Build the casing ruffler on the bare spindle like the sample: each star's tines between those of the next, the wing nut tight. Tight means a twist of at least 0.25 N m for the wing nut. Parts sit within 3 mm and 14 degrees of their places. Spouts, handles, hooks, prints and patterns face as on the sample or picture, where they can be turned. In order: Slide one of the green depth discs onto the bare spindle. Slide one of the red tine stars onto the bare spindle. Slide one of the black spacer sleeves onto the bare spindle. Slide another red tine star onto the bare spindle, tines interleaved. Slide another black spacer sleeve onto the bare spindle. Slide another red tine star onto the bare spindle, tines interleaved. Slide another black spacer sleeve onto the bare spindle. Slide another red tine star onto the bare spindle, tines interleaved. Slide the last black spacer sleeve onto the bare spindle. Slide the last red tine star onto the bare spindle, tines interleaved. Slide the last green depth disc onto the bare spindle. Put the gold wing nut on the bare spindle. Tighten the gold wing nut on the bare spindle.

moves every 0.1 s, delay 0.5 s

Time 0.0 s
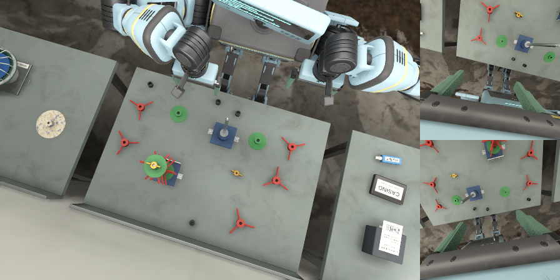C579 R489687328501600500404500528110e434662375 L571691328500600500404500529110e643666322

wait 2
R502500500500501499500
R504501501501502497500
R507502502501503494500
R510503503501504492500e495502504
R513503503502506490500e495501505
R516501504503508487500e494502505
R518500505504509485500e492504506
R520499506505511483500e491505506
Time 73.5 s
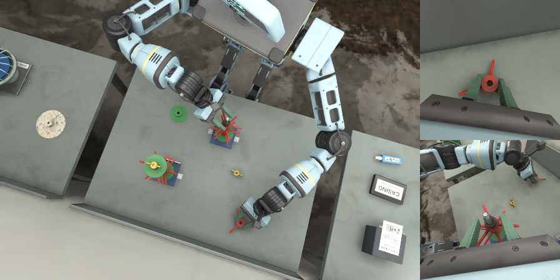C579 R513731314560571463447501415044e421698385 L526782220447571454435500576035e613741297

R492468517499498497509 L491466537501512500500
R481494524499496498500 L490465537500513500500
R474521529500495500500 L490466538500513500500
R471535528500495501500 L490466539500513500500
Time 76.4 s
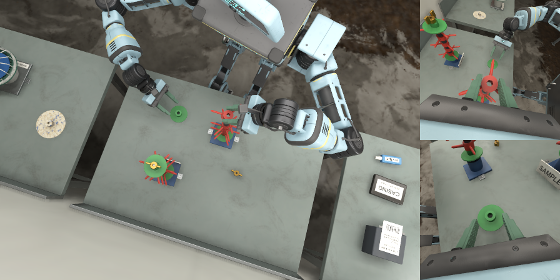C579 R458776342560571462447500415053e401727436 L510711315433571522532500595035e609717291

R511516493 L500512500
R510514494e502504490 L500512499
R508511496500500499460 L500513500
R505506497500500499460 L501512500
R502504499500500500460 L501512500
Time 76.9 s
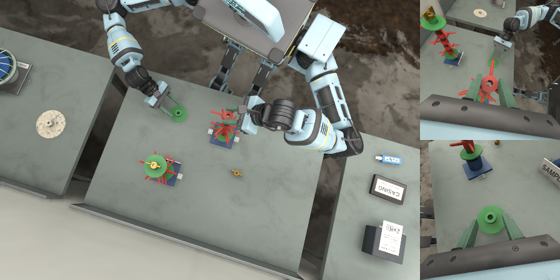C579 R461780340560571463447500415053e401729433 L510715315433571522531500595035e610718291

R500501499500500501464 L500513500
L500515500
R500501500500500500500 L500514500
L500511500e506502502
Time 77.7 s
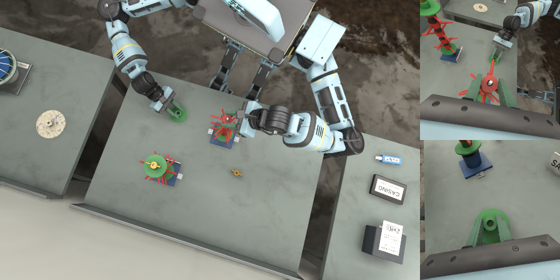C579 R464785338560570463447501415028e402731429 L510726315433571522531500595035e614724293

hold
hold
hold
hold
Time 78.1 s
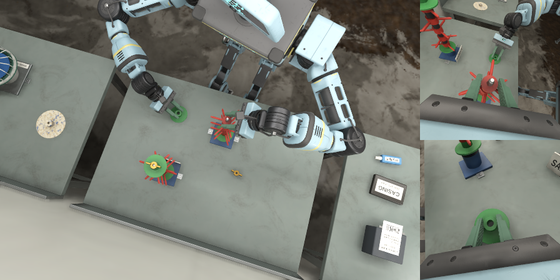C579 R464785338561570463447501415028e402731429 L510729315433571522531500595036e615724293

hold
R501492500 L505494498
R502483499 L511488496
R505473498 L518481494499500499500
R508466497 L523479492499501497500
R512459494e498481491 L529483487498501493500
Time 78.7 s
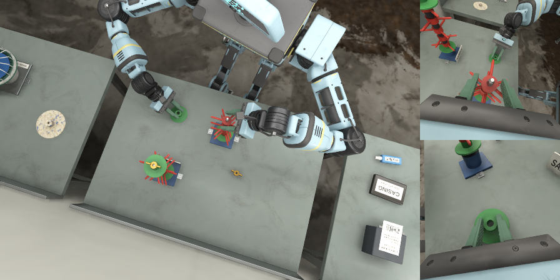C579 R464785338561570463447501415028e402731429 L510729315433571522531500595049e615724293

R516455493e499479486 L532492482497502489500
R518454492e501480483 L530506478496502486500
R519455492e502481482 L524520475496501486504
R519454491e503479481 L518529473495500486500
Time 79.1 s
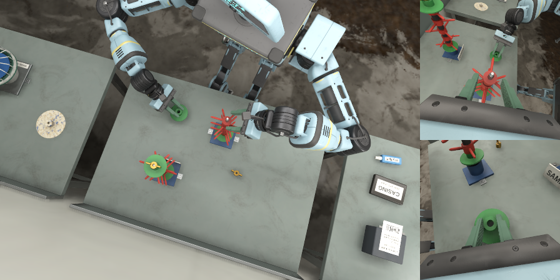C579 R466774337560571462447500415028e401727429 L517722312435573521531500595049e620721294

R519455491e504479481 L515535472496499487500
R519455491e505478481 L511536472496498488500
R519456492e507478480 L508538473496498488500
R520455492e509476479 L503539474496497488500
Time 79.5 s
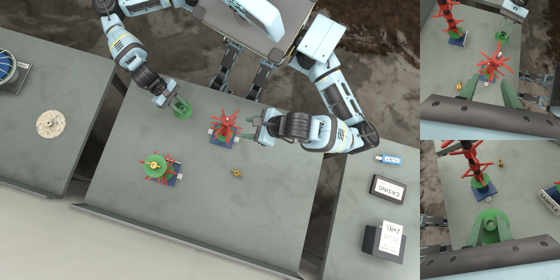C579 R474752333560571463447500415028e401718422 L530725301452586517533500594053e623717295

R522457491e512476476 L498539474497496489500
R527462488e514477474 L494539475497495490500
R532466484e519476470 L490538476497494490500
R536472481e523478467 L488538479497494490500
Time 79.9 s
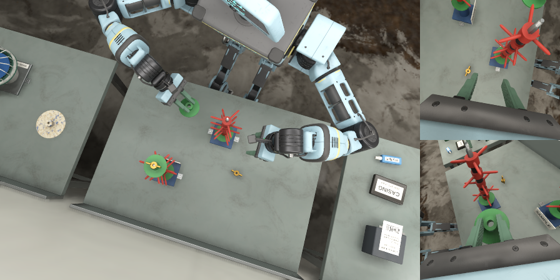C579 R482735330560571463447500415028e404709413 L534739291466593512531500595053e623720295

R538480480500500499500e525483467 L486538482498494490500
R536485481e525484471 L487534485498495491500
R531491484 L489530489498495492500
R526495487 L493524493498496493500
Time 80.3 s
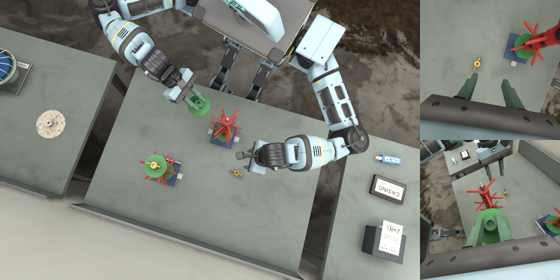C579 R495716323560571463447501415028e410698401 L531758279483598505523499597053e615724293

R520499490 L496519496499498495500
R512500494 L499512498499499497500
R506501497 L500506500499499498500
R502500499
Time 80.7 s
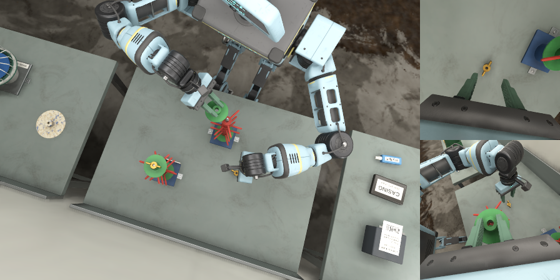C579 R509711316560571463447501415028e420691388 L526771273494600502517499599053e604729291

hold
R500500500
hold
R500501500 L500501500
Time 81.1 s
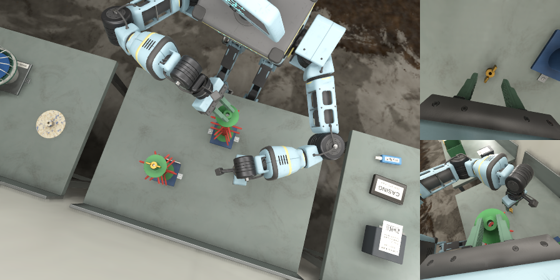C579 R515711313560571463447501415028e424690383 L525777272500600500514500599053e600731291

R500506500 L500506500
R500512500 L500512500
R500516500 L499516499
R500516500500500501500 L499518500
R500515500e498503501 L500516500
R500514500e497503502 L500512500500500500460
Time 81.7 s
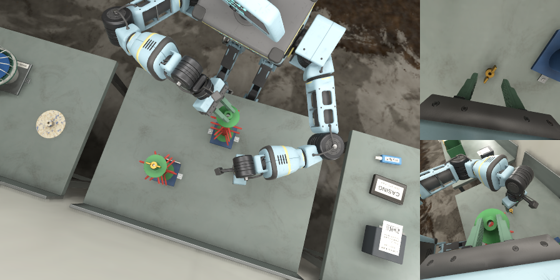C579 R515712313560571463447501415028e424691383 L525778272500600500514500599053e600731291

R500513500 L500507500500500500460
R500511500 L500503500500500500460
R500508500 L500501500500500500464
R500505500
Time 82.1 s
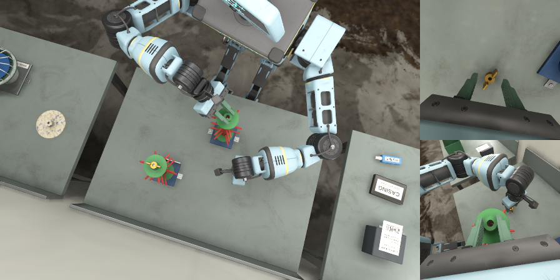C579 R515719313560571463447501415028e424694383 L525785272500600500514500599053e600734292

hold
R500500500500500500518
hold
hold
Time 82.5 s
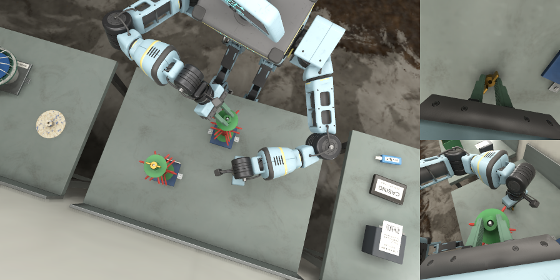C579 R515723313560571463447501415028e423696383 L525787272500600500514500599021e600735292

hold
R500500500
hold
hold
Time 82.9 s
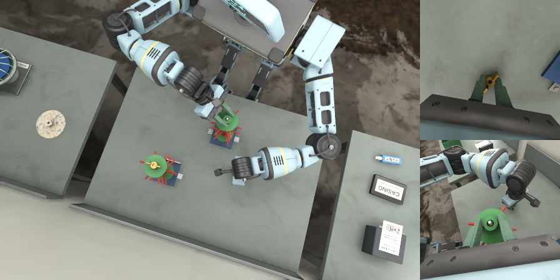C579 R515724313560571463447501415046e423696383 L525787272500600500514500599021e600735292

R496495502 L500492501
R492489504 L500482501500499500500
R491479503 L500470502500496500500e502486497
R492472500 L501463504500493500500e501483496
R496465494 L501456507500490500500e500482496
R501461490500501499500 L501452509501488500500e499480496
R504459486 L501450510501487500500e502471496
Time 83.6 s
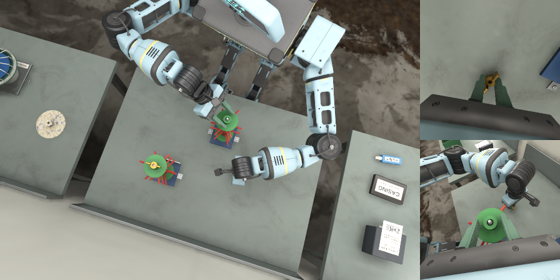C579 R513722314560571463447500415046e422695384 L525783273500600500513500599021e600734292

R503461485 L502452512500485500500e502459496
R495464489 L502453513500485500500e503456498
R485471496 L502453513500485500500e501460500
R474485507499501500500 L501453514501485500500e501458502
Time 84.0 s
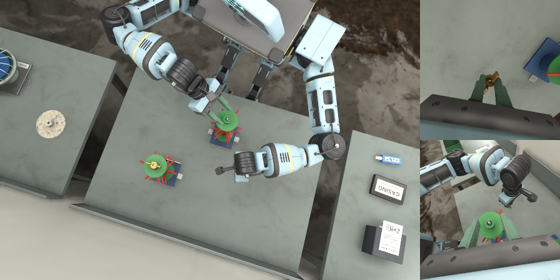C579 R512705311560571463446501416046e424689384 L526762276500600501497499600021e600726290

R466502516 L501454516501485500500e502459505
R464511521500500500500 L499454518500485500500e499458507
R467517522 L496458521500485499500e495460508
R470521522 L491463524500484500500e491466508
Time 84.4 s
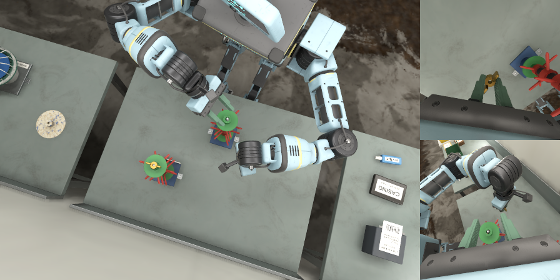C579 R509692307560570463447501415046e429683382 L527744281500600500477500597021e601709289

R472522522 L486466528500484500500e486471507
R475525523 L481475533501484500500e480477506
R478527524501499501500 L476482535500485500500
R486527521 L477491533500486500500
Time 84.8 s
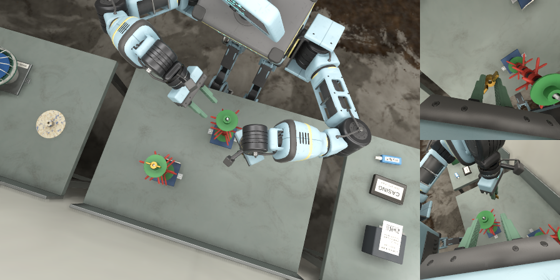C579 R495695316560570462446501416046e418688393 L527725289501600500456500590021e601691292

R493524518 L481496529500488500500
R499521513e492510514 L487500522501490500500
R502517509e495505510 L491502517501493500500
R503510505500499500500 L495502510500496501500
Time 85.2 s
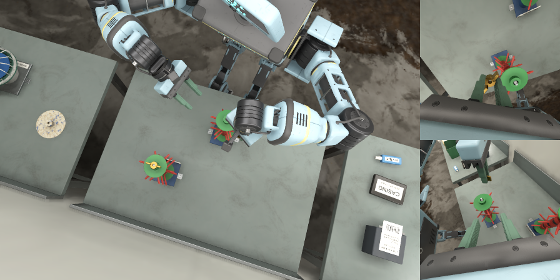C579 R483707327560571463447501415046e408696405 L518713304501600500434501575021e593680295

R502506503 L498501505500497501500
hold
L500500500
hold
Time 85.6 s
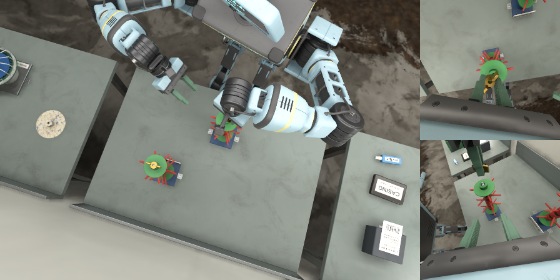C579 R483715332560571463447501415046e405700412 L513713313501600500425501566021e586676296

hold
L500504500
L500508500
L500510500
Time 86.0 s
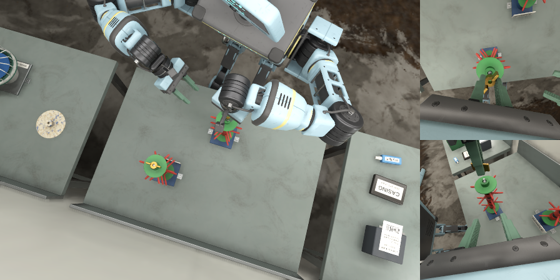C579 R483716333560571463447501415046e405701412 L512713314500600500423500564021e586676296

L500511500500499499500
L500510500
L499509500
L500507500
L500505500
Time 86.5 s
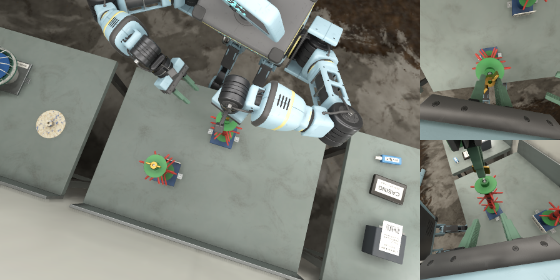C579 R483716333560571463447501415046e405701412 L512716314500600500423500564021e586677296

L500503500
L500502500
hold
hold
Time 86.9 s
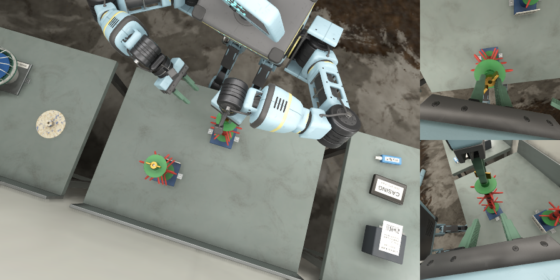C579 R483716333560571463447501415046e405701412 L512720314501600500422501563021e586679295

hold
L500502499500516500500e500501500
L500502499500533500500
L500502500499545500500
L500502500499552500500
L500502500500555500500e496511496
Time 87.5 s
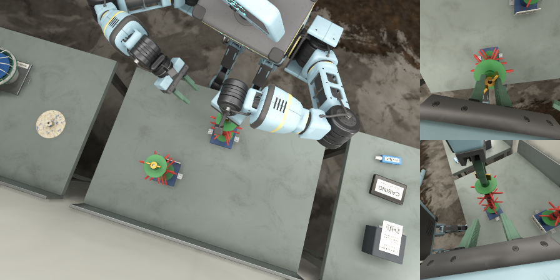C579 R483716333560571463447501415046e405701412 L512720314501600500422500563021e586679295

L500502499500556500500
L500502499500556500500
L499502500500556500500e495510497
L499502500500556500500
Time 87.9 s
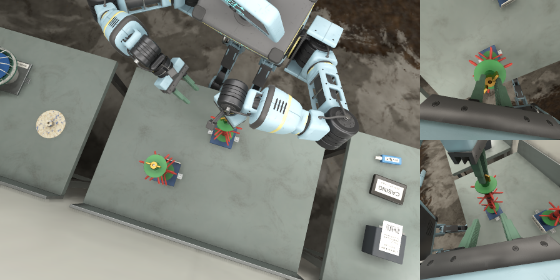C579 R483716333560571463447501415046e405701412 L512721314501600500473500596021e585683293

L500502500500556500500
L500502499500556500500e497511497
L500502500500556500500
L500502500500555500500e499504499
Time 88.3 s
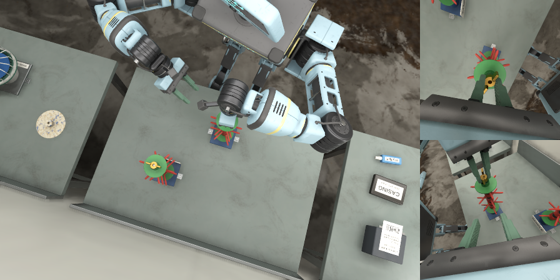C579 R483716333560571463447501415046e405701412 L512721314501600500552499585021e583688292

L500502500500555500500e502499500
L500502499500554500500
L500502500500553500500e500500500
L499502500500554500500e502499500
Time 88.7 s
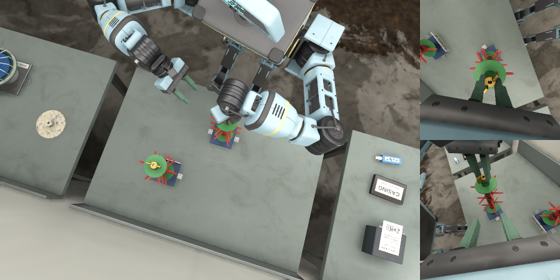C579 R483716333560571463447501415046e405701412 L512721314501600500596499529021e581692291

L500502500500555500500
L500502499500555500500e496510498
L499502499500555500500
L499502500500547500500e500500500
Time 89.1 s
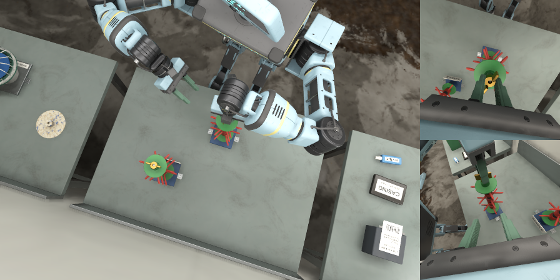C579 R483716333560571463447501415046e405701412 L512721314501600500582499443021e581692291

L500503500500533500539e506489502
L500502500500507500500e510478505
L500502499500480500500e509480505
L500499500500460500500
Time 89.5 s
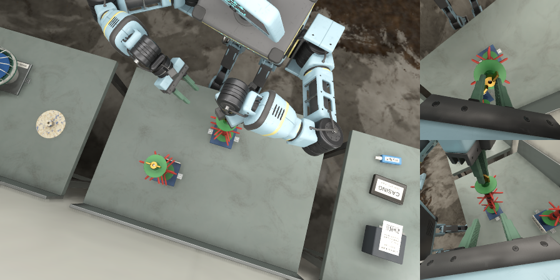C579 R483716333560571463447501415046e405701412 L512721314501600500515500401021e580695290

L500499500500450500500e505487504
L500499500500446500500
L500499500499445500500
L500500500499445500500e503489504
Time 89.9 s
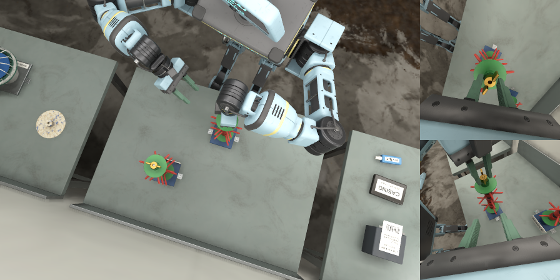C579 R483716333560571463447501415046e405701412 L512721314501600500495500400045e583688292

L500499500500445501500e505487505
L500499500500446501500
L500500500500447500500
L500500500500447499500
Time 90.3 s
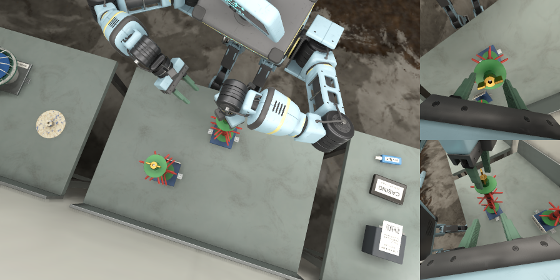C579 R483716333560571463447501415046e405701412 L512721314501600500564499424060e584683293

L500500500500445500500e502489505
L500500500500445500500
L500499500500445500500e503486507
L500499500500445500500
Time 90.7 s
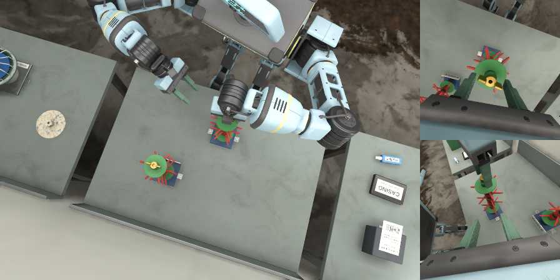C579 R483716333560571463447501415046e405701412 L512721314500600500600500494060e586679295

L500499500500445500500e502486508
L500500500500445500500
L500499500500445500500e502485509
L500500500500445500500
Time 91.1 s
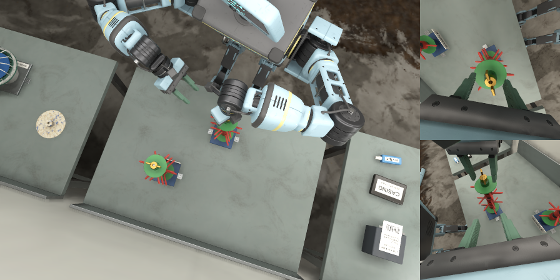C579 R483716333560571463447501415046e405701412 L512721314501600500572499569060e587674298

L500499500500445500500e501484511
L500500500500446500500
L500499500499447500500
L500500500500448500500
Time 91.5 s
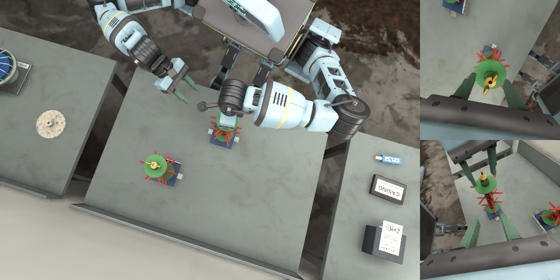C579 R483716333560571463447501415046e405701412 L512721314501600500498500600060e588668301

L500500500500447500500e500497502
L500500500500451500500e500504497
L500500500500458500500e500509493
L500500500500469500460e500512491
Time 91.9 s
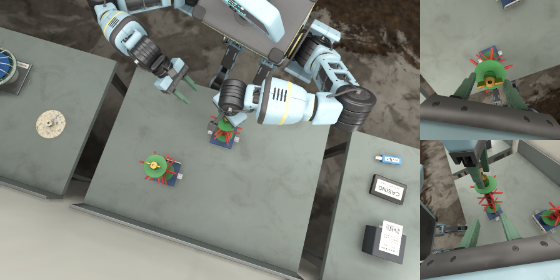C579 R483716333560571463447501415046e405701412 L512721314501600500420501560060e589662305

L500499500500480500460e500512491
L500500500500489500460
L500500500500496500460e500505497
L500500500500499500472
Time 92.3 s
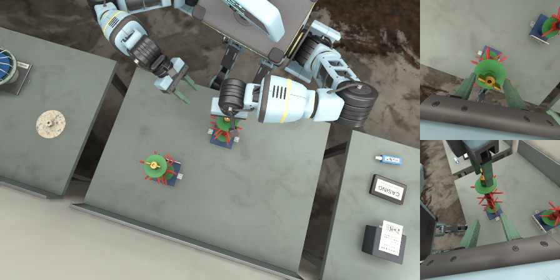C579 R483716333560571463447501415046e405701412 L512721314501600500400501499060e589662305

hold
hold
hold
hold
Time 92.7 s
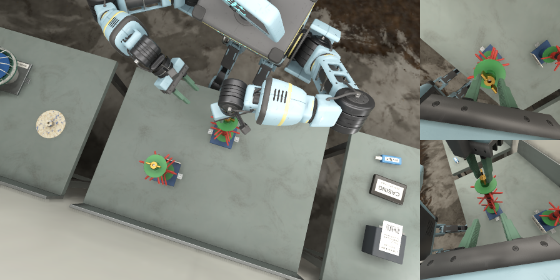C579 R483716333560571463447501415046e405701412 L512720314501600500404501472023e588666302

L500500500500515500500e498513492
L500500500500532500500
L500500500500542500500
L500500500500548500500
L500500500500551500500
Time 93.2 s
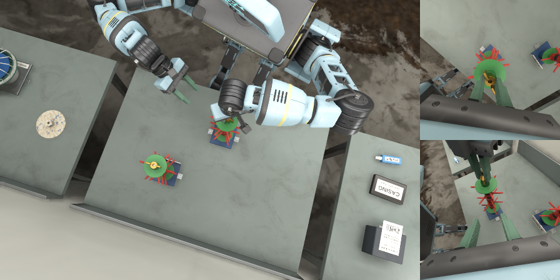C579 R483716333560571463447501415046e405701412 L512720314501600500404501472023e588666302

L500500500500551500500e497511494
L500500500500552500500e498506497
L500501500500552500500e498505498
L500501500500551500500
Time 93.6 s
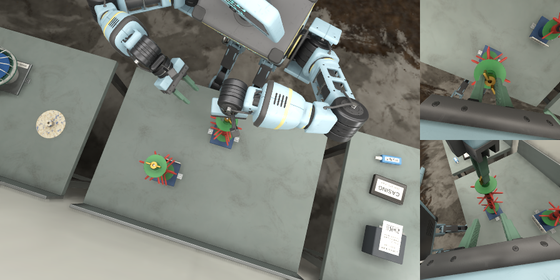C579 R483716333560571463447501415046e405701412 L512720314501600500404501529023e587674298

L500501500500551500500e497509496
L500501499500552500500
L500501500500552500500
L500501500500551500500
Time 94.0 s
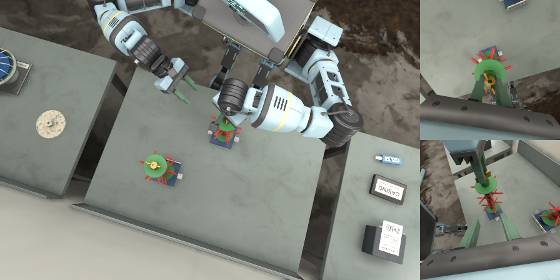C579 R483716333560571463447501415046e405701412 L512720314501600500452500588023e586677296

L500501500500551500500e496509497
L500501500500552500500e498503499
L500501500500552500500e499500500
L500501500500552500500e501497501
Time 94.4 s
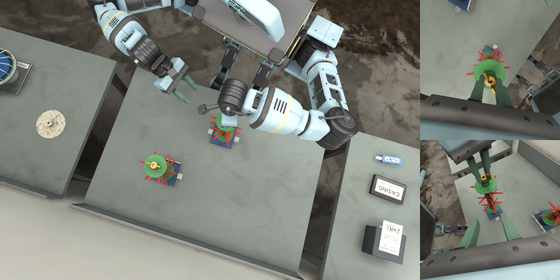C579 R483716333560571463447501415046e405701412 L512720314501600500527500596023e585683294

L500501499500551500500
L500501499500551500500e500500500
L500501499500552500500e501497501
L500501500500551500500
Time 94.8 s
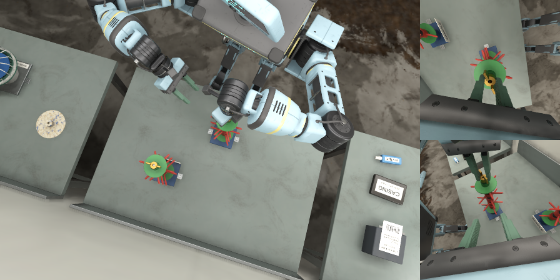C579 R483716333560571463447501415046e405701412 L512720314501600500591499541023e584685293

L500501500500551500500e501500500
L500501500500552500500e501497501
L500501500500552500500
L500501500500552500500e500500500
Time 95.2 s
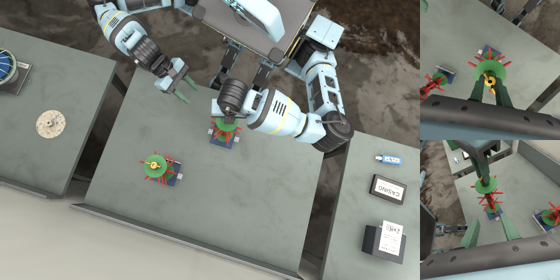C579 R483716333560571463447501415046e405701412 L512720314501600500597499475023e584684293

L499501499500550500500
L500501499500540500500e499503499
L500501500500526500538
L500501500500500500500
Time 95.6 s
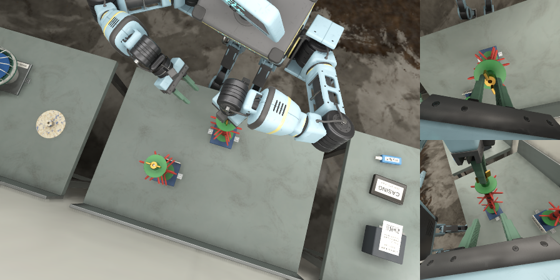C579 R483716333560571463447501415046e405701412 L512720314501600500552499415023e584686293

L500500500500474500500e502494502
L500499500500456500500
L500499500499448500500e504489504
L500500500500445500500e504487505
